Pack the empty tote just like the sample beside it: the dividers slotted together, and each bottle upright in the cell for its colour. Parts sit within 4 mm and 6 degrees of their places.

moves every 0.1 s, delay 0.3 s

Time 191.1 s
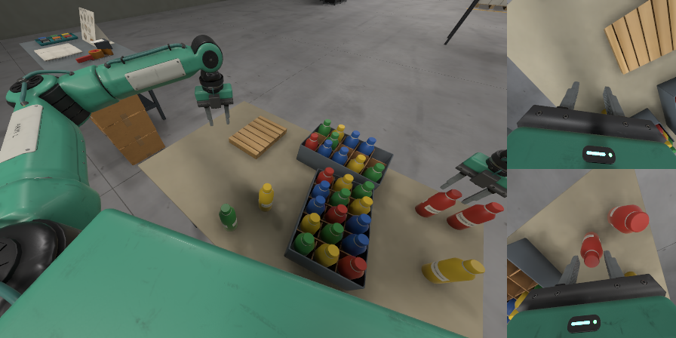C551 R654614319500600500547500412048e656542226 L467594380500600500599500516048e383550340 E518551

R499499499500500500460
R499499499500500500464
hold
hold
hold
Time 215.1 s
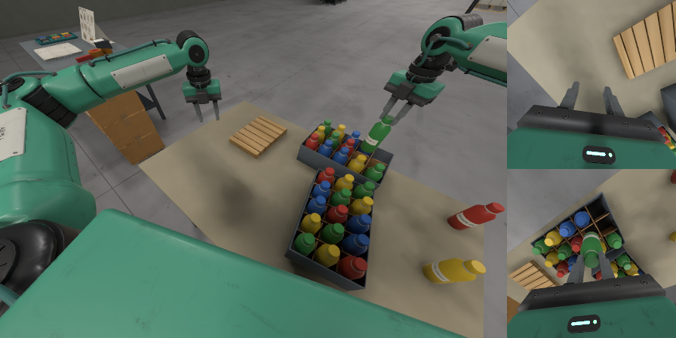C551 R604581366500600500547500412027e633527276 L457592383500600500599500516048e378550336 E518551

R500540499
R500532499
R500521498
R500512498
hold
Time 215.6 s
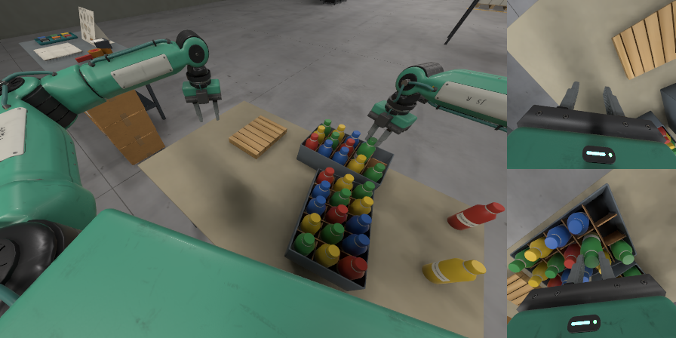C551 R604604366500600500547500412027e635537278 L457592383500600500599500516048e378550335 E518551

hold
hold
hold
R500502499
R500505499500500500520
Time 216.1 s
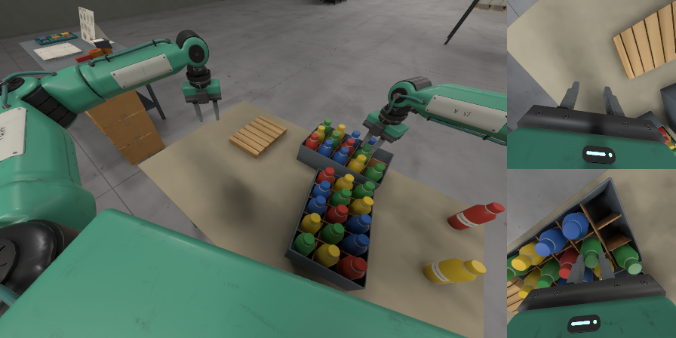C551 R604611366500600500547500412027e635540278 L457592383500600500599500516048e378550335 E518551

hold
hold
hold
R500498499
R500489499
R502478497
